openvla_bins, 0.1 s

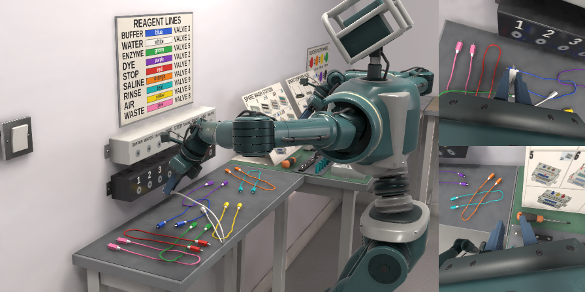R 301 -87 2132, -58 76 28, 12 -26 96, 30. L -140 119 1589, -48 75 45, 43 -24 87, 12. Base. Camera 1516, 1 -96 -26

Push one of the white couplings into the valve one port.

128 128 128 128 128 128 71 122 130 131 128 128 128 1 128 128 128
